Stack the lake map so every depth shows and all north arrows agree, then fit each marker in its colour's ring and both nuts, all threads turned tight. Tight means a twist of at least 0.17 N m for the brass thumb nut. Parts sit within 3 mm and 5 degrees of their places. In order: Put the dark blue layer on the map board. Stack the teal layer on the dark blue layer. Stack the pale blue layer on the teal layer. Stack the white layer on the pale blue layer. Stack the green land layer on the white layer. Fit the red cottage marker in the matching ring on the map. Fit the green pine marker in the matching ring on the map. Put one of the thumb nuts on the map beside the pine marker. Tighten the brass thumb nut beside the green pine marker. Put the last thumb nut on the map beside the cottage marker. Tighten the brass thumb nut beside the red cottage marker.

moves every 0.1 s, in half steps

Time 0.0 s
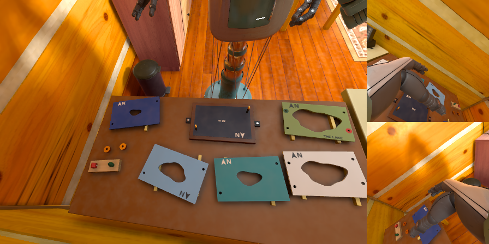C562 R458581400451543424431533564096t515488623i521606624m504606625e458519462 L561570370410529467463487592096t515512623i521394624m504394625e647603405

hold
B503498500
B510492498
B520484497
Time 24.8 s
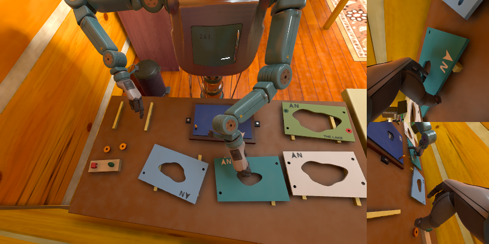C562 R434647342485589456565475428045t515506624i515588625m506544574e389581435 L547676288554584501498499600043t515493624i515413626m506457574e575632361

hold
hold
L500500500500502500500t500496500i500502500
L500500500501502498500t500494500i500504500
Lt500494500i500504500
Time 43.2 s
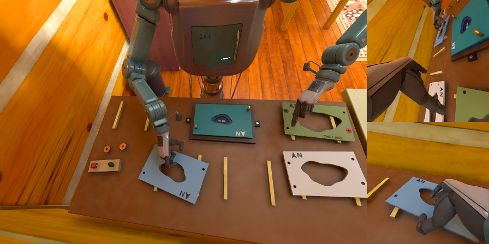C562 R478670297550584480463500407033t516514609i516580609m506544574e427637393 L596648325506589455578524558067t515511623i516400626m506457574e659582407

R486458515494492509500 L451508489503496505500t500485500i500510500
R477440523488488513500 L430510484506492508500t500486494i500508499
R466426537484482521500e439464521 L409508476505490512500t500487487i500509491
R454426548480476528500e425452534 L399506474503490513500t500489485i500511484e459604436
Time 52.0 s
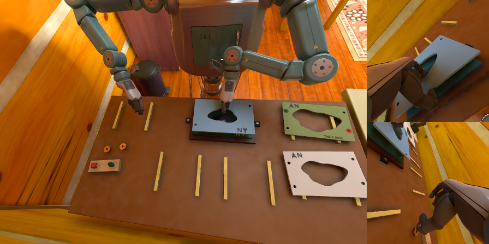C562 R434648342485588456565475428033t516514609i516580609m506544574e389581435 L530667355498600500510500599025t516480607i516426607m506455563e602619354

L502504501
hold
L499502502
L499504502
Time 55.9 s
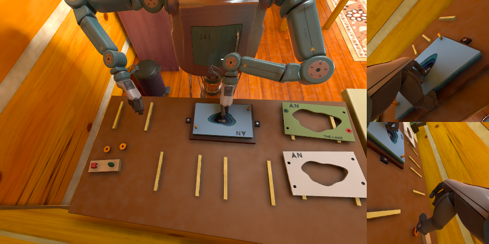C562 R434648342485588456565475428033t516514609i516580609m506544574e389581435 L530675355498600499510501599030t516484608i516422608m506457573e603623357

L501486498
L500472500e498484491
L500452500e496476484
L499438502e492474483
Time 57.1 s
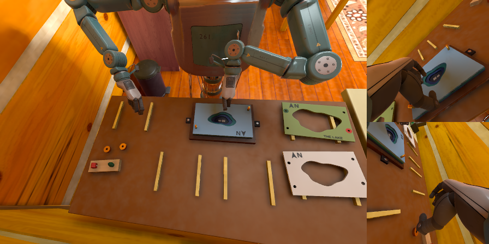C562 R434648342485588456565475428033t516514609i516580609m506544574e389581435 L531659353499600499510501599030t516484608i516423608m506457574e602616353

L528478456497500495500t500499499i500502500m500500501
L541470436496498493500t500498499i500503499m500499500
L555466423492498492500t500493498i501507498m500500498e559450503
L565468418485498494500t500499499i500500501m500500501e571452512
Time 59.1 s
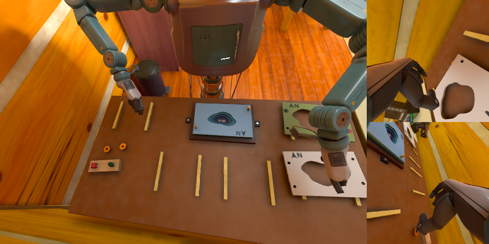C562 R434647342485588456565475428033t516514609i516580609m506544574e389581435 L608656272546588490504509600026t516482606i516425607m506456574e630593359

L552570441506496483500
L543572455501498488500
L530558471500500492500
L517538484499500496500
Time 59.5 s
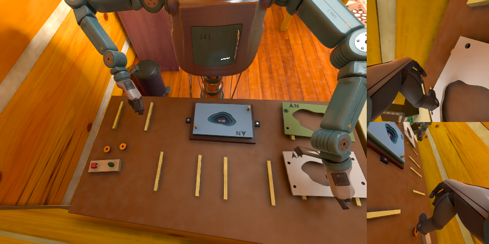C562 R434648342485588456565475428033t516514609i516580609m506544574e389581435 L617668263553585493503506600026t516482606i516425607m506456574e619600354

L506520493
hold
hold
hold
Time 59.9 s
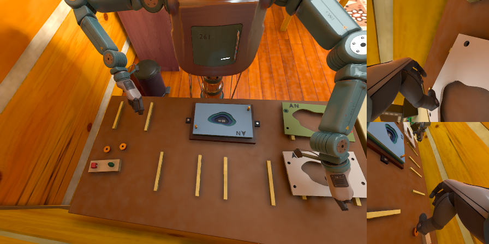C562 R434647342485588456565475428033t516514609i516580609m506544574e389581435 L617670263553585493503507600026t516482607i516425607m506456574e617602353

L500512500
L499524502
L498534501499502498500
L498540501
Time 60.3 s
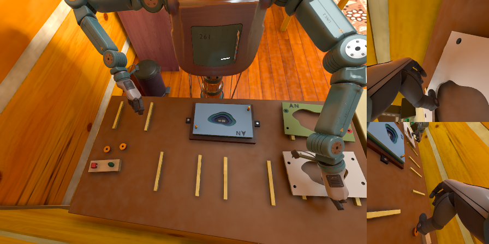C562 R434648342485588456565475428033t516514609i516580609m506544574e389581435 L617675263554584492504507600026t516482606i516425607m506456574e616604353

L498536499
L500524500
L498512499
hold
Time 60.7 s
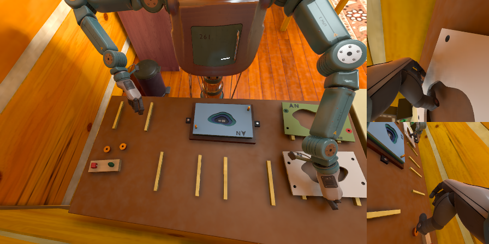C562 R434648342485588456565475428033t516514609i516580609m506544574e389581435 L617679263554584492504507600026t516482606i516425607m506456574e613608353

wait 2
L502500501500498500500t501495500i501505500
L502500501501498502500
L500500500i500505500
Lt500498500i500505500
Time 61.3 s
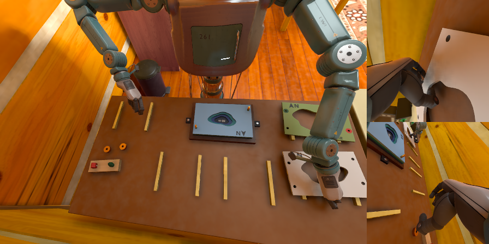C562 R434648342485588456565475428033t516514609i516580609m506544574e389581435 L617679263553584493503507600020t517478607i517429608m506456574e613608353

Lt499499499i500503499m500500499
Lt500495498i501507497m500500497
L500494500t501490497i502510496
L500488500m500500497e505486497
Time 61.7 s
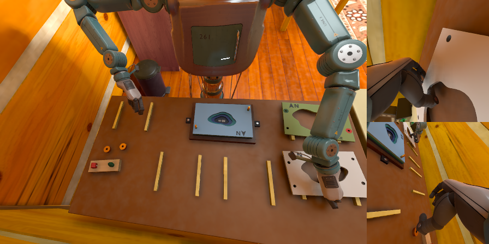C562 R434648342485588456565475428033t516514609i516580609m506544574e389581435 L617679263553584493503506600019t517477606i517431607m506456572e613607353

L500474500t501488497i502512496m500500497
L500462500m500500497
L500454500t500488496m500500497
L500450500m500500497
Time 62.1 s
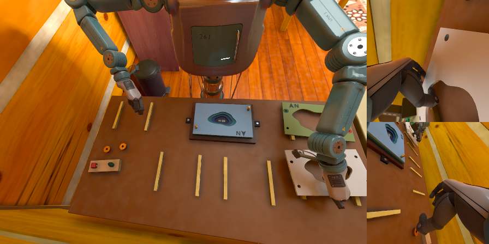C562 R434647342485588456565475428033t516514609i516580609m506544574e389581435 L617671263553584493503507600018t518477607i517431608m506456568e616603353

L500460500
L500472500m500500497
hold
Lm500500497
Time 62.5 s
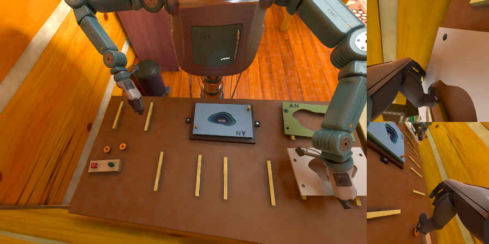C562 R434648342485588456565475428033t516514609i516580609m506544574e389581435 L617666263553584492503507600018t518477606i517431608m506456565e619600353

L500500500
hold
hold
Le501510502
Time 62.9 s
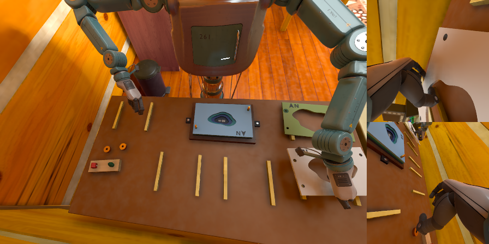C562 R434648342485588456565475428033t516514609i516580609m506544574e389581435 L617666263553584493503507600018t518477606i517431608m506456563e619600353

Le502524509
Le503534511
Le501536513
L500500500e497536512
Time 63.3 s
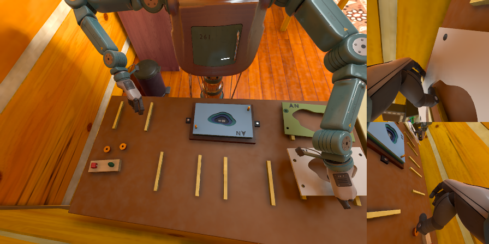C562 R434648342485588456565475428033t516514609i516580609m506544574e389581435 L617666263553585493503507600018t518477606i517431608m506456563e619606355

Le495534511
Le493534511
Le491534510
Le487534511
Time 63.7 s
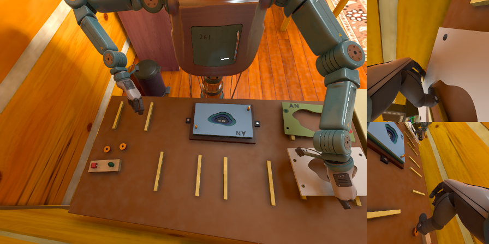C562 R434648342485588456565475428033t516514609i516580609m506544574e389581435 L617666263553585493503507600018t518477606i517431608m506456563e618613358

Le485534511
Le481532510
Le479532509
Le477532509
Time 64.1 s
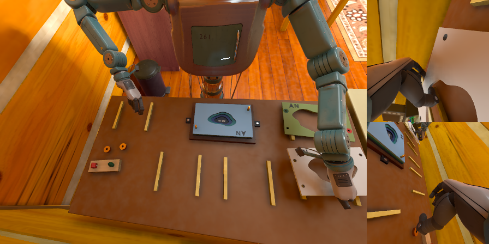C562 R434648342485588456565475428033t516514609i516580609m506544574e389581435 L617666263553585493503507600018t518477606i517431608m506456563e614620360

L498498501501502498500e483528510
L494496507501506498500e499518512
L488492515500512500500t498489496i502513494m500499500e520510520
L481486524498522499500
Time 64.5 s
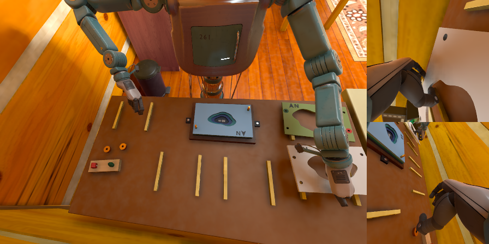C562 R434647342485588456565475428033t516514609i516580609m506544574e389581435 L615665265553584489510507599018t517476606i517431608m506456563e614625362

L471482534499532498500
L462478544501540498500
L456476551501546498500
L453478554500550500500
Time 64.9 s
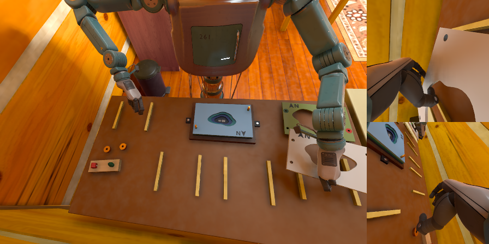C562 R434648342485588456565475428033t516514609i516580609m506544574e389581435 L608661272550583475535507593018t517476606i517431608m506455563e625626371

L452482556500550500500
L452488556501550498500
L453492554501550498500
L455496552500550500500
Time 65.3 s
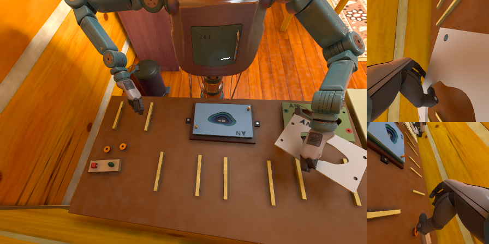C562 R434648342485588456565475428033t516514609i516580609m506544574e389581435 L596657285536582456570507571018t517476606i517431608m506455563e636623380

L455498552500552500500
L455498552501552498500
L455496552501550498500
L456496551500550500500
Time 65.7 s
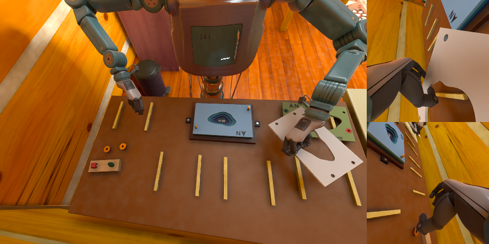C562 R434648342485588456565475428033t516514609i516580609m506544574e389581435 L586657295519581445591506541018t517476606i517431608m506455563e644617386

L456498551500550500500
L458498551501550498500
L456496549501550498500
L456496549501550498500
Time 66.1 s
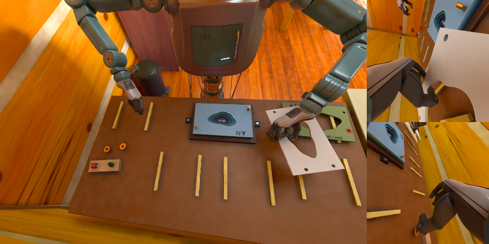C562 R434648342485588456565475428033t516514609i516580609m506544574e389581435 L576656306499581441600505505018t517476606i517431608m506455563e647611387

L456498549500550500500
L456500549500552500500
L454500548501552498500
L455500546501550498500
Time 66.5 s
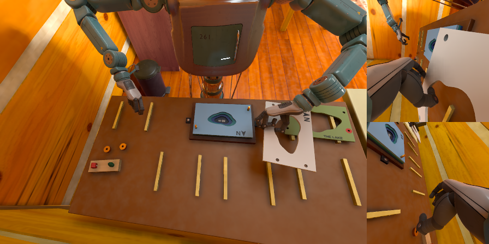C562 R434647342485588456565475428033t516514609i516580609m506544574e389581435 L566656317478581446595505469018t517476606i517431608m506455563e646612386

L457502547501550498500
L457502547501550498500
L455504546501550498500
L455504546501550498500
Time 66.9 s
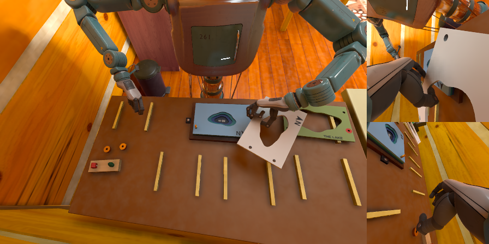C562 R434647342485588456565475428033t516514609i516580609m506544574e389581435 L557657326463581455580504440018t517476606i517431608m506455563e642616381

L455502546501550498500
L455502546501550498500e466512464
L455502546500550500500e462510463
L455502546500550500500
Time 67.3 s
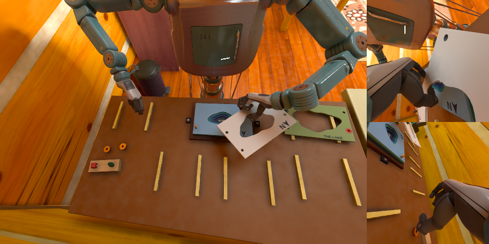C562 R434647342485588456565475428033t516514609i516580609m506544574e389581435 L546658338448582474549504413018t517476606i517431608m506455563e634619374

L453504546501550498500
L454508544501550498500
L454512544501550498500
L454518544501548498500
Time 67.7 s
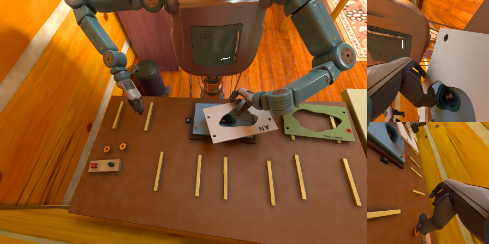C562 R434648342485588456565475428033t516514609i516580609m506544574e389581435 L536660348443582495514504401018t517476606i517431608m506455563e622622366

L456522540498544499500
L462522536500538500500
L473518526500528500500
L481512516500518500500
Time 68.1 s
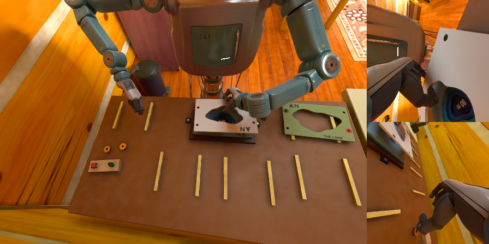C562 R434648342485588456565475428033t516514609i516580609m506544574e389581435 L529664355444582509490504401018t517476606i517431608m506455563e611626362

L489506510498510499500
hold
hold
hold
L500504500
